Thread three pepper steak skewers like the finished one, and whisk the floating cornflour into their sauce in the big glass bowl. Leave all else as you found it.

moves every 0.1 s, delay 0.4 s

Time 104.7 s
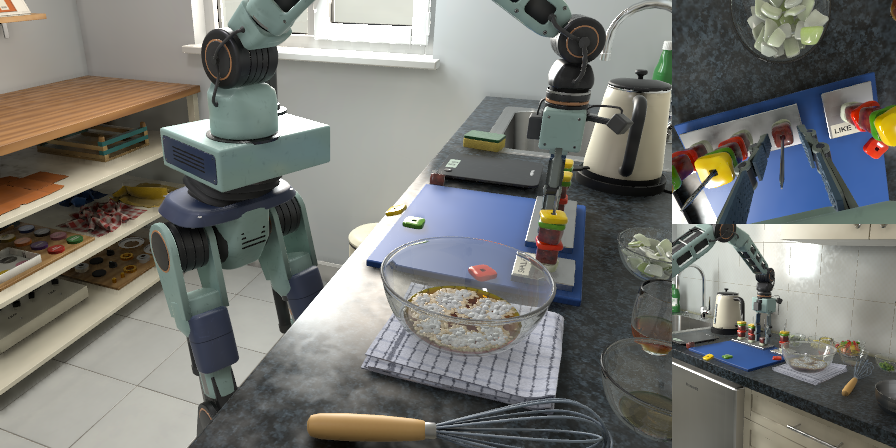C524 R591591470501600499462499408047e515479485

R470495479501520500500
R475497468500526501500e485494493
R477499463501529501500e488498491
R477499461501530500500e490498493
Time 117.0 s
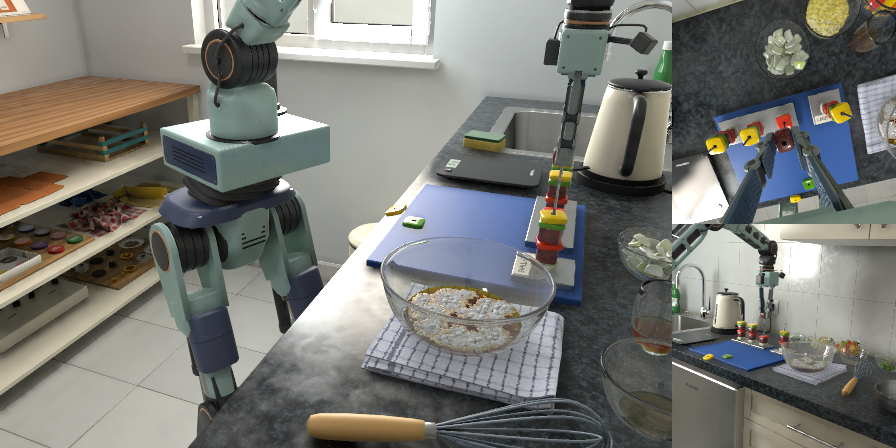C524 R593563469501600499462499408028e511471493

R499527501e504508492
R499515500e503504497
R500505500500500500520
R500501500
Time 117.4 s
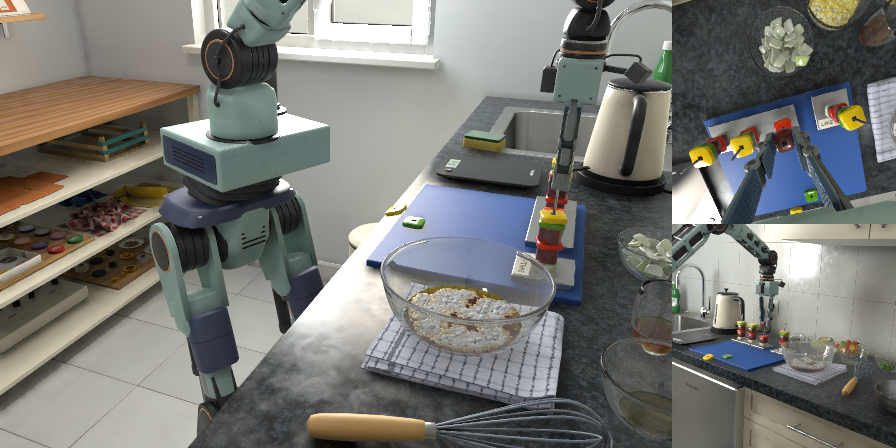C524 R593575468501600499462499408028e513475491

R500501499
hold
R500500500
hold
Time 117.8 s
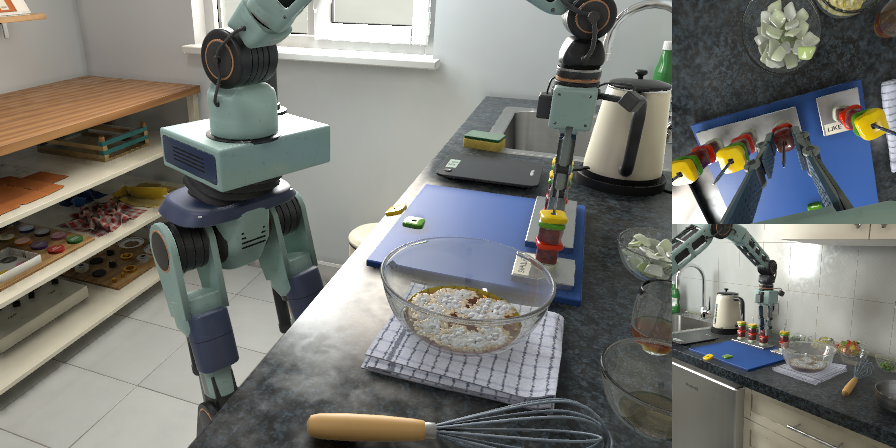C524 R593582468501600499462499408028e515477489

hold
hold
hold
hold
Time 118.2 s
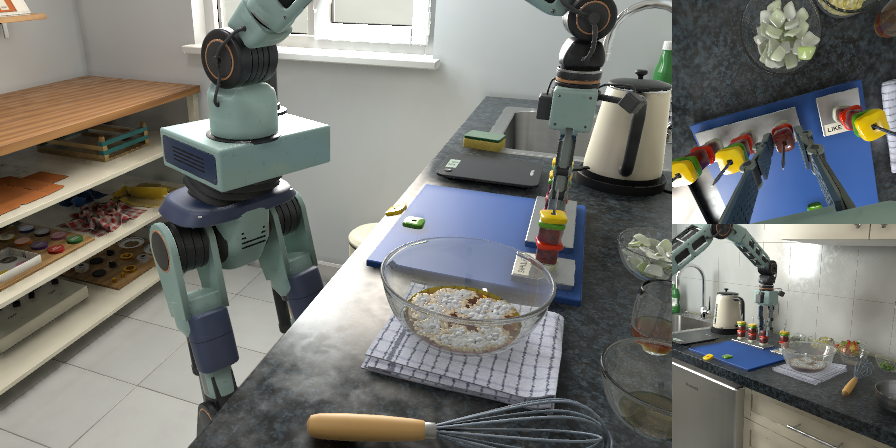C524 R593583468501600499462499408043e515477489

R487497505
R472495511
R461495515
R456499515
R452503514
R452504514501501500500
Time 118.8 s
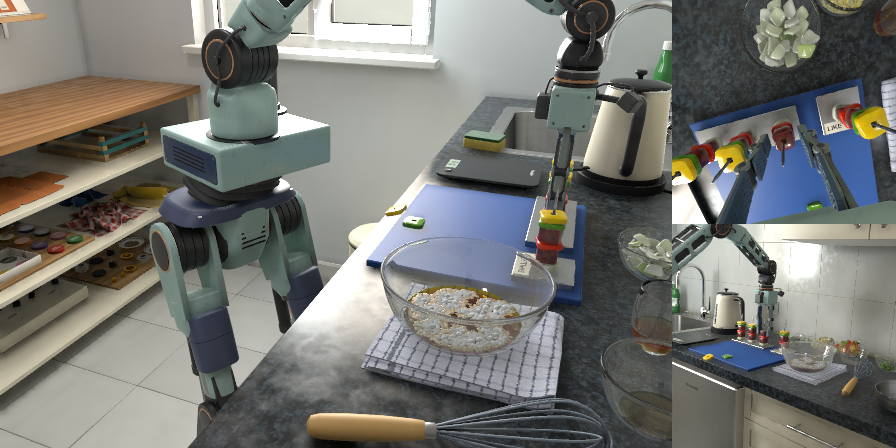C524 R591582469500600499462499408048e513475489

R452504514
R453503513500501501500
R453504513500501501500
R454505513500501501500
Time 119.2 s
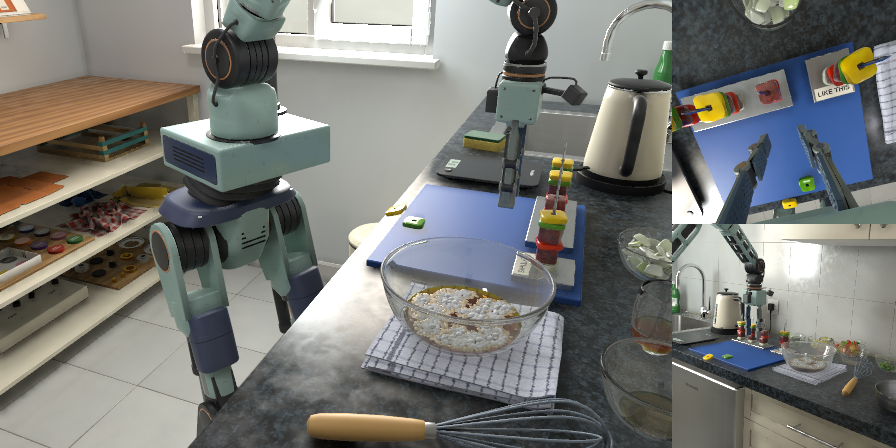C524 R572582476501600499462499408048e501463494

R460508511
R469511509501501501500
R483509505
R494506501
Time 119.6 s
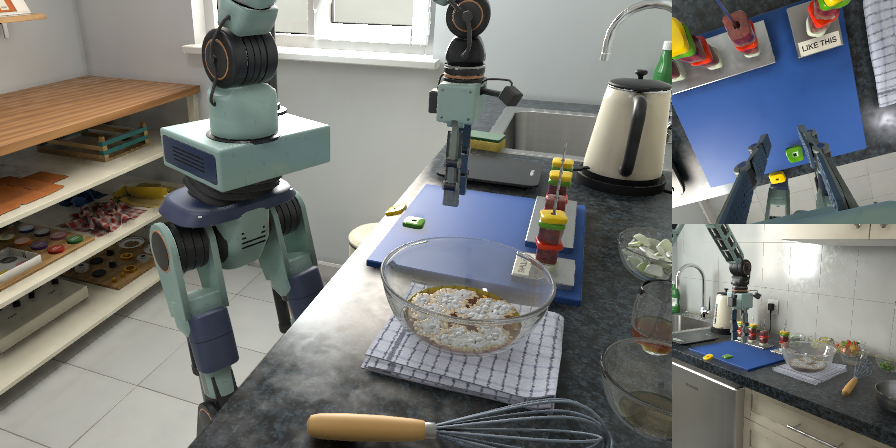C524 R551584482502600499460500408048e488455501

R499502500
hold
hold
hold
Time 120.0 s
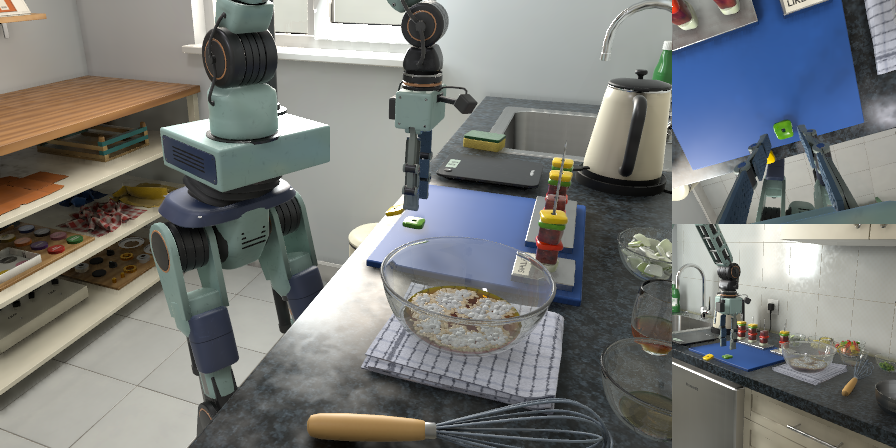C524 R537588486502600499459500409048e482452505

hold
R501501500
hold
hold
hold
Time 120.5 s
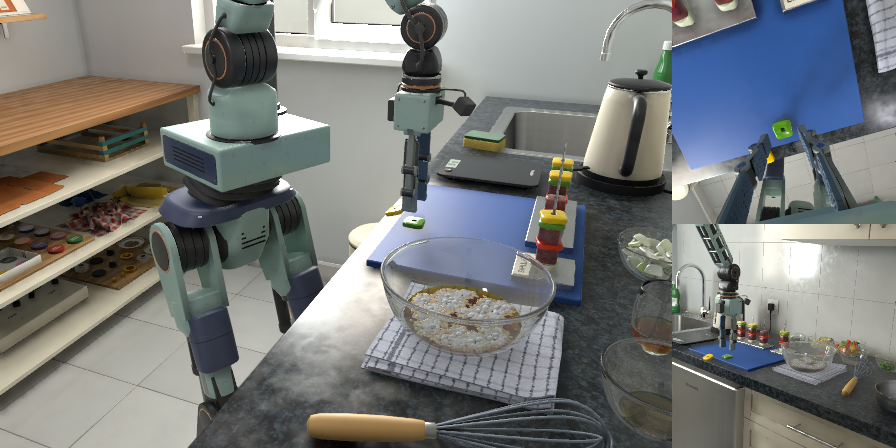C524 R537588486501600499459500409048e482452505

R500510501500501500500
R500520501
R500522501
R500518500
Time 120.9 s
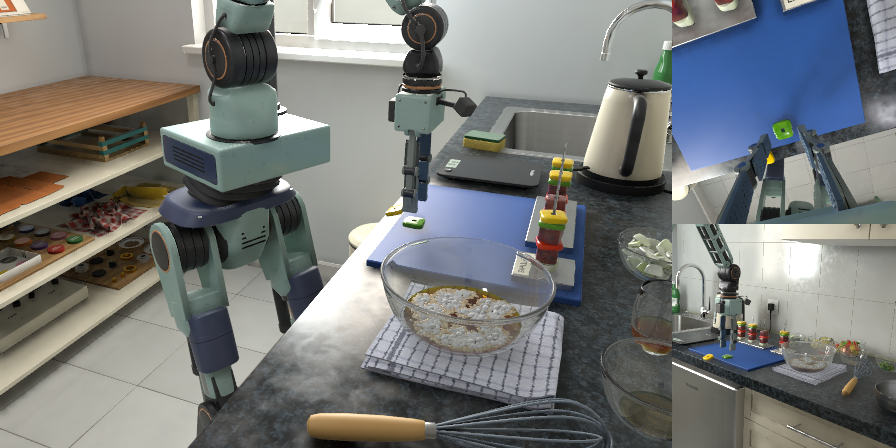C524 R537588486501600499459500409048e483452505

R500510500
R500503500
R500500500
R500500500500501500483
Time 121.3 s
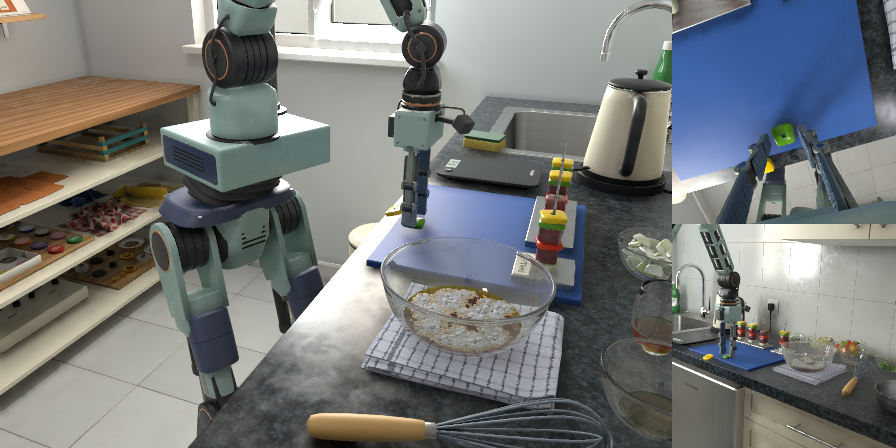C524 R538596486501600500458500409048e487454501

hold
hold
hold
hold
hold
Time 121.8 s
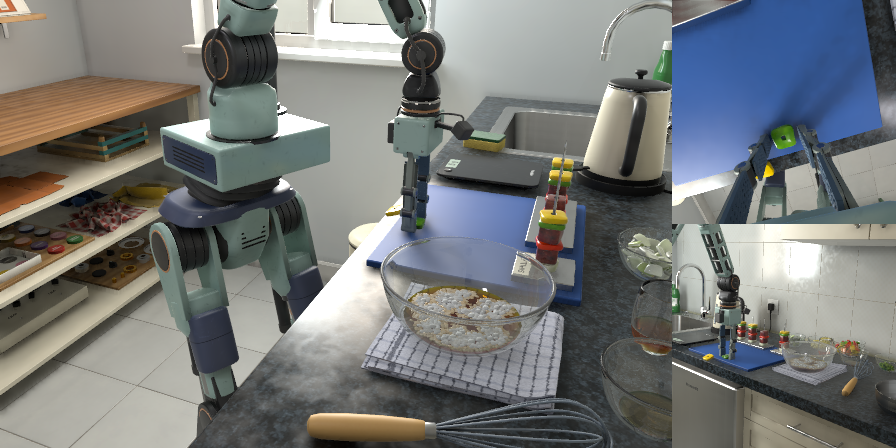C524 R538598486501600500458500409048e489456500

R500498500
R502484499
R507469498
R519465494500499500500
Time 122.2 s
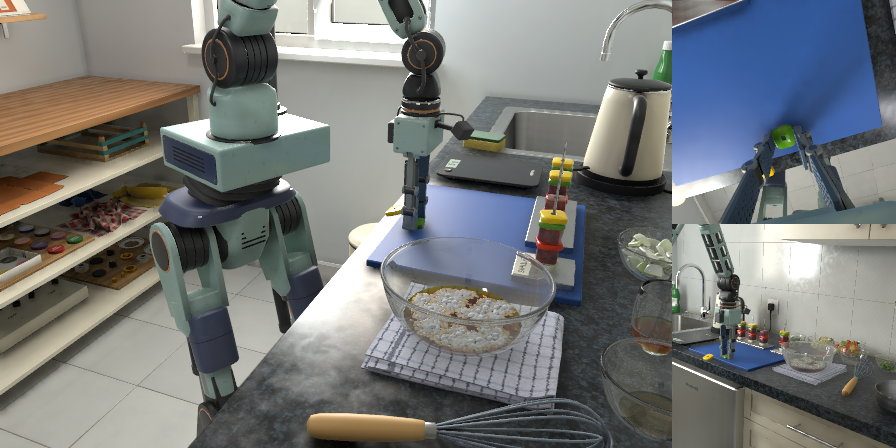C524 R538598486501600500457500410033e489456500

R532468490
R539472488500499501500
R543472487500498500500
R542473488
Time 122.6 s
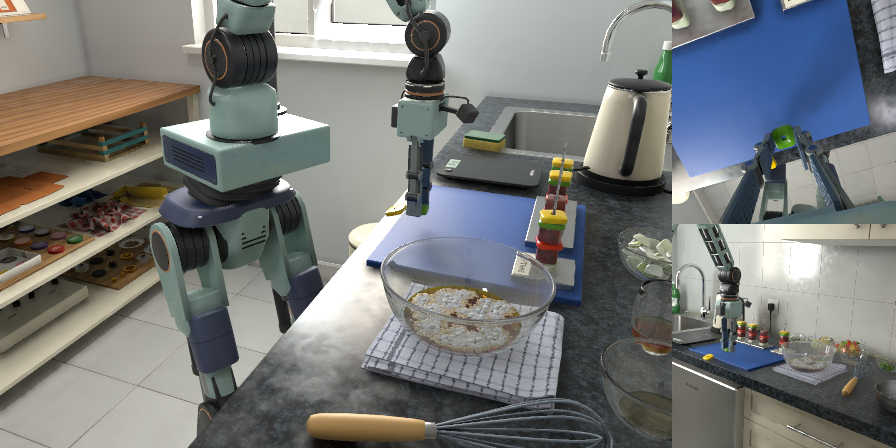C524 R540589486501600499457500410033e485453503

R541473487500499500500
R541473487
R542474487500499499500
R543478487
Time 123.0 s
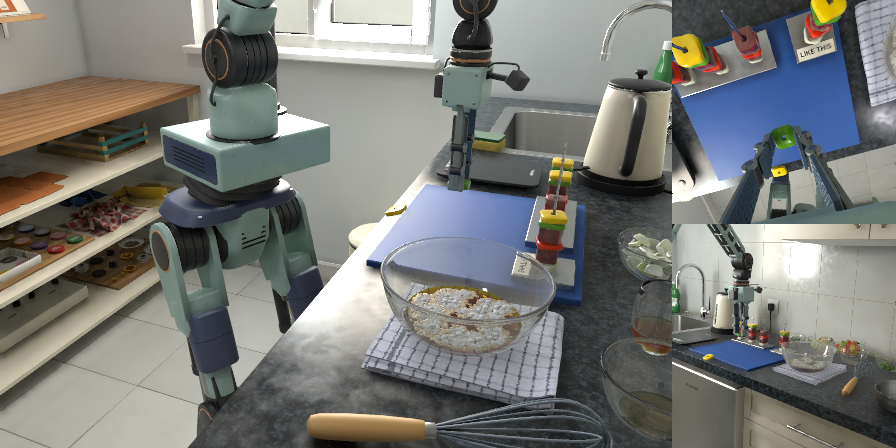C524 R557576480501600499459500409033e488454502

R545483486500499500500
R543492486499499500500
R536500489499499499500
R522503494
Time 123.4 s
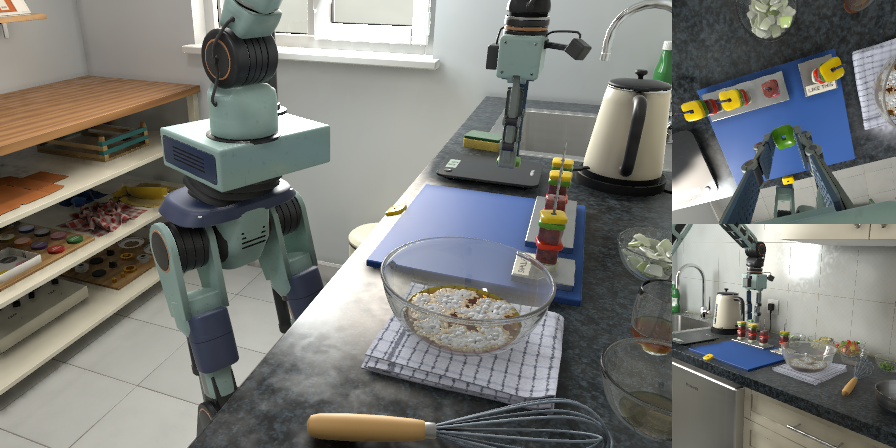C524 R575564474501600500461500408033e496459498

R507503497
R500502499
R499502500
R500502500
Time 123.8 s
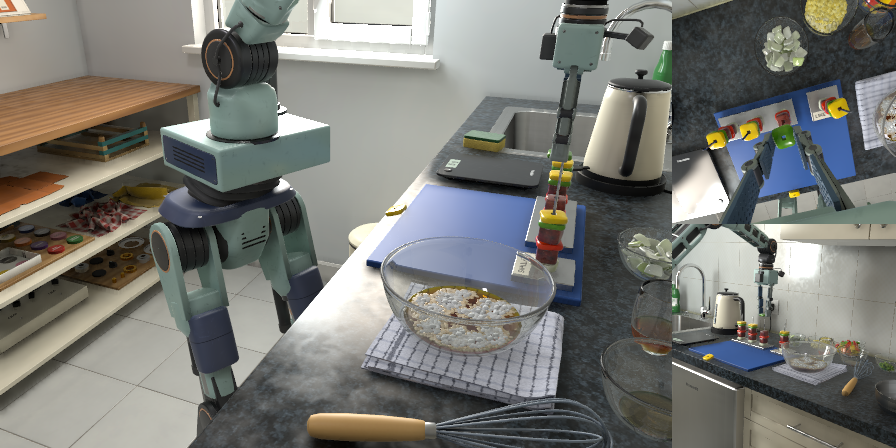C524 R591560469500600499462500408033e509470493

hold
hold
R499505500
R499512500
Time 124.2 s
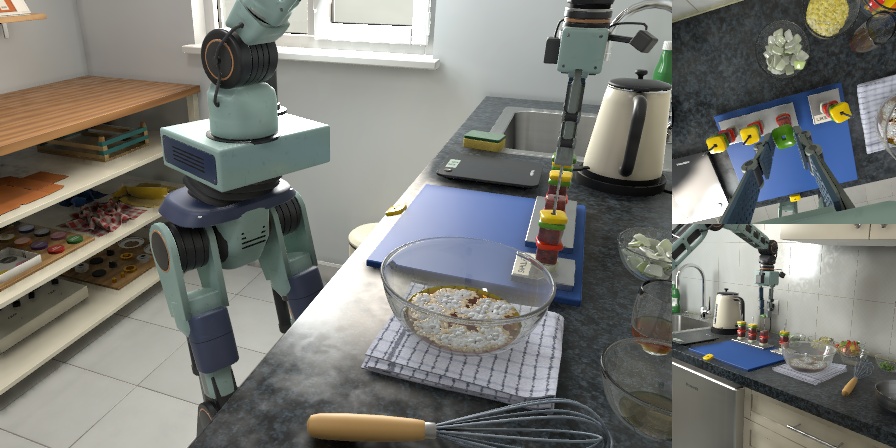C524 R593562469501600499462499408033e510471493

R499519500e502505494
R500524501
R500527500
R500527501
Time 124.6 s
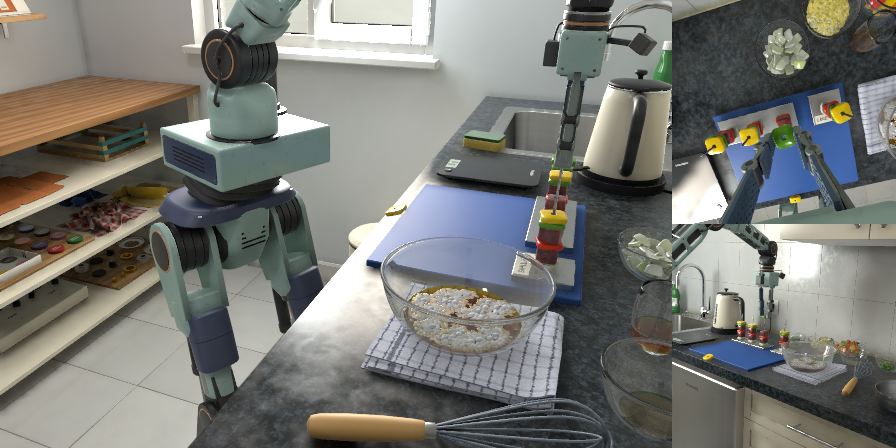C524 R592563469501600499462499408033e510471492

R500517501
R500508500500500500514
hold
hold
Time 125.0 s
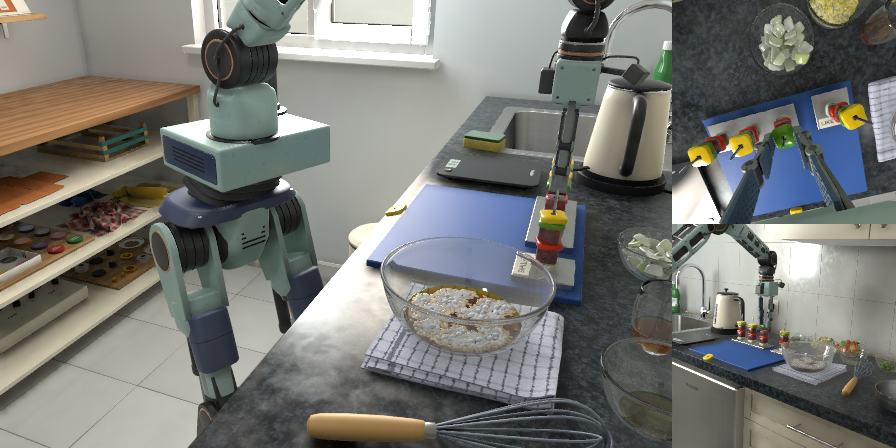C524 R592574469501600499462499408033e512474490

hold
hold
hold
R484497507
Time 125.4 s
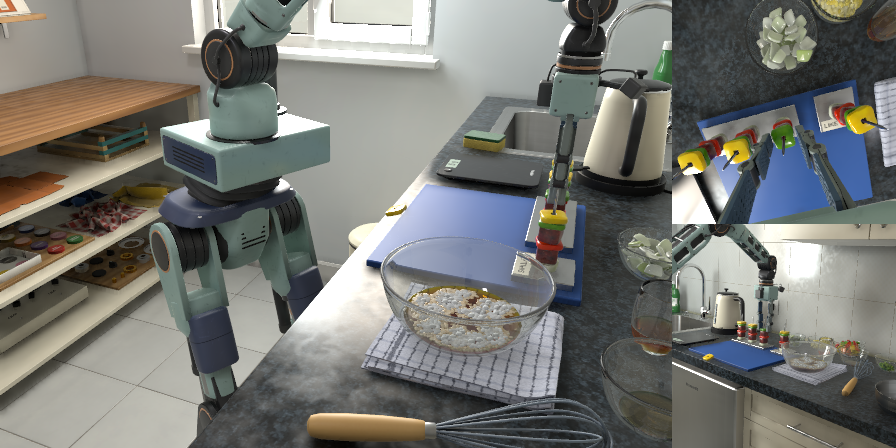C524 R592578469501600499462499408047e513475490

R468495514
R457497519499501497500
R453503523499501495500
R451506526498501494500
R452507527497502493500
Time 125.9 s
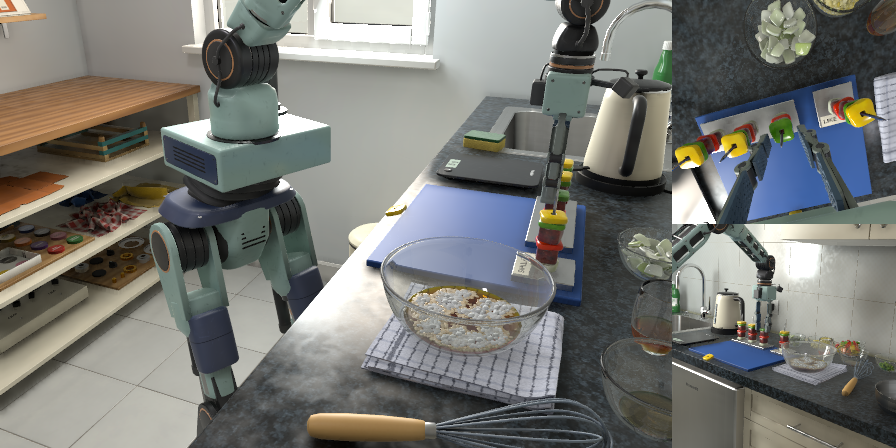C524 R588577471501600499462499408047e511473490

R453508527498503493500
R451508527498502493500
R451508527498502493500
R453508527498502493500
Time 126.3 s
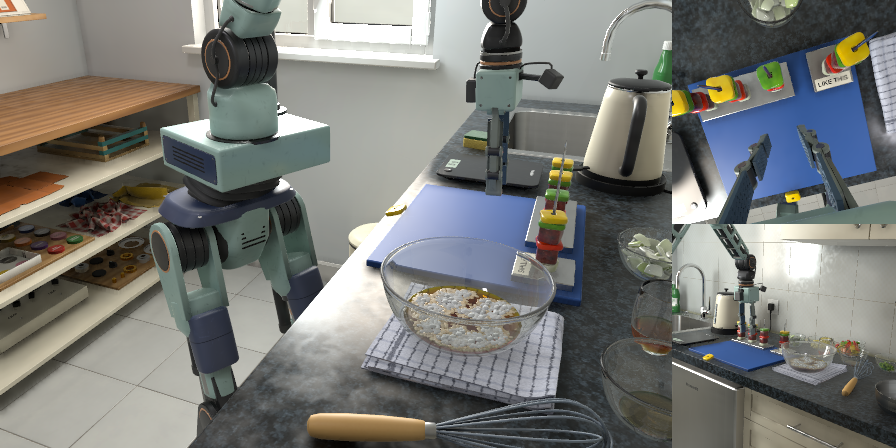C524 R568578481510599496460500408047e495458499

R456508526498502494500
R472505516498501496500
R490503506
hold
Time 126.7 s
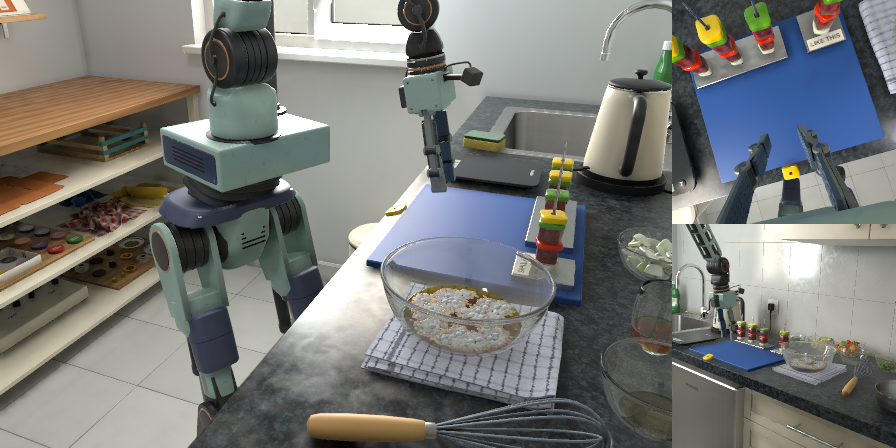C524 R547582493522597491457501410047e478449513

hold
hold
R504511499500498501500
R507523497499496501500
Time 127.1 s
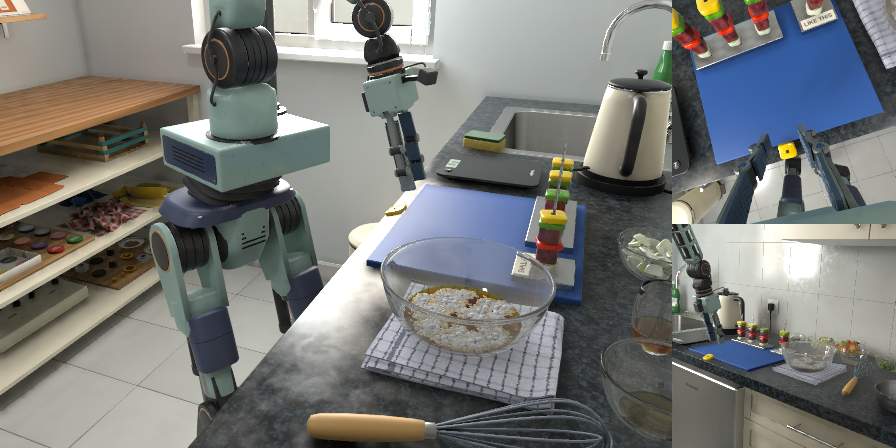C524 R537584499527595488456502410047e468446523

R508526497
R506521499
R503513500
hold
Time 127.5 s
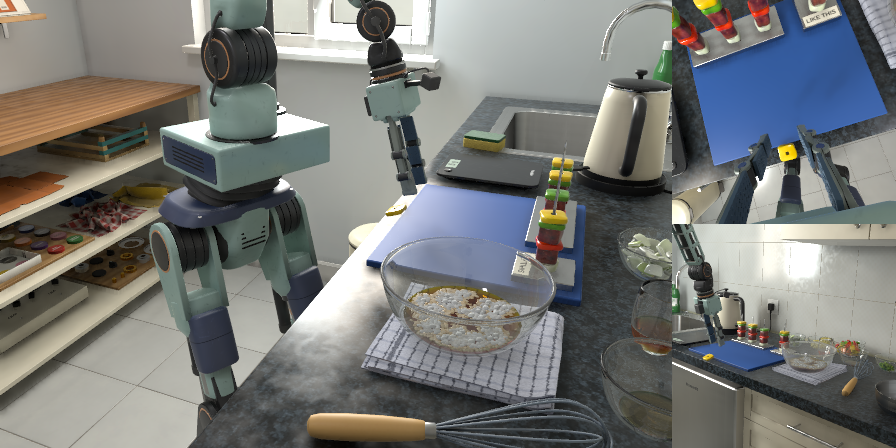C524 R538587499526596489458501409047e471447520

hold
R499499499500499500483
hold
R500500500
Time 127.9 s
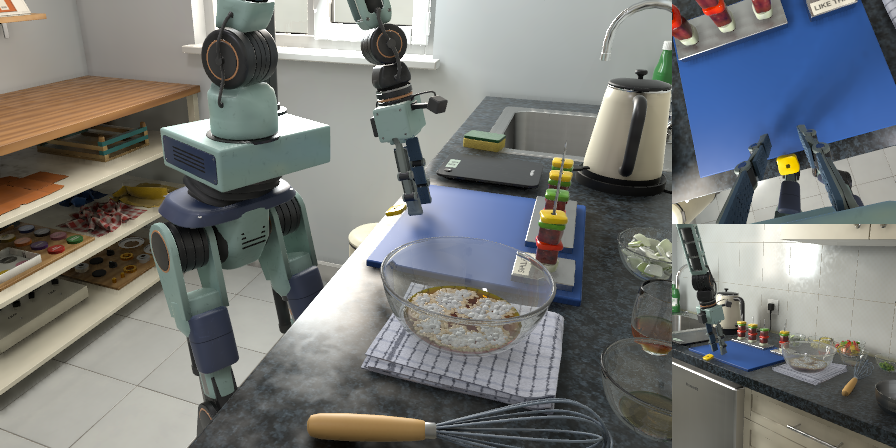C524 R541595498526596489459501409047e483450515

hold
R500497500
R499483500
R499469500
